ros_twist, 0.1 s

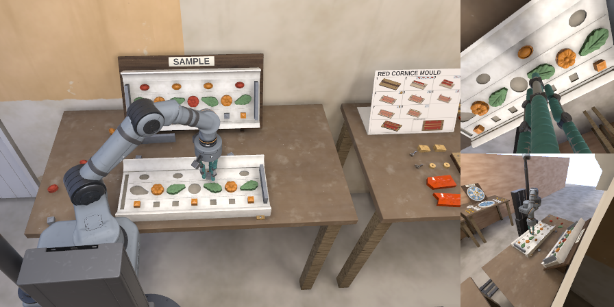R 403 -340 112, 0 0 -100, 17 -99 0, 27. Base. Camera -503 -326 1314, 64 -7 -76, -9 -100 2

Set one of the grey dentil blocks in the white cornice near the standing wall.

twist: {linear: {x: -0.160, y: -0.168, z: -0.019}, angular: {x: 0.01, y: -0.01, z: 0.06}}
gripper: {position: 0.020}
cmd_vel: {linear: {x: 0.000, y: 0.000}, angular: {z: 0.00}}
